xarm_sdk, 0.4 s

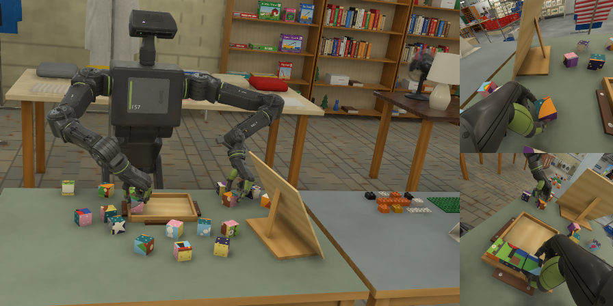R 556 -89 48, -20 1 -98, 9 100 -1, 23, tips 15 19 124, 15 71 126, 7 43 69, -10 41 61, -22 40 55. L 510 258 28, 21 -35 -91, -85 -52 0, 23, tips 15 -20 125, 15 -72 126, 6 -44 74, -10 -40 66, -21 -39 59. Base. Camera 2011 -310 742, -89 32 -33, 30 95 11
right.set_servo_cartesian([556.1, -89.4, 47.6, -179.4, -11.5, 175.0])
right.set_gripper_position(202)
right.move_thumb(15.2, 19.5, 124.2)
right.move_index(14.8, 71.2, 125.7)
right.move_middle(6.6, 43.4, 69.2)
right.move_ring(-10.1, 40.7, 61.4)
right.move_little(-21.7, 40.1, 55.3)
left.set_servo_cartesian([510.3, 257.5, 27.9, 179.8, -24.2, -58.3])
left.set_gripper_position(205)
left.move_thumb(14.8, -19.8, 124.9)
left.move_index(14.9, -72.2, 125.8)
left.move_middle(6.3, -43.7, 74.3)
left.move_ring(-9.6, -40.1, 66.1)
left.move_little(-21.1, -39.1, 59.4)
base.move(0.0, 0.0, 0.0)

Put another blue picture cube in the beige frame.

right.set_servo_cartesian([553.2, -90.9, 49.2, -179.4, -11.5, 175.0])
right.set_gripper_position(238)
right.move_thumb(14.8, 15.4, 124.4)
right.move_index(13.8, 74.6, 125.7)
right.move_middle(6.6, 43.5, 69.5)
right.move_ring(-10.2, 40.8, 61.6)
right.move_little(-21.4, 40.0, 55.3)
left.set_servo_cartesian([511.0, 256.2, 30.6, 179.5, -19.6, -58.2])
left.set_gripper_position(69)
left.move_thumb(14.8, -23.8, 123.9)
left.move_index(14.9, -69.7, 124.7)
left.move_middle(6.3, -43.7, 71.3)
left.move_ring(-9.6, -40.1, 63.1)
left.move_little(-21.1, -39.1, 57.5)
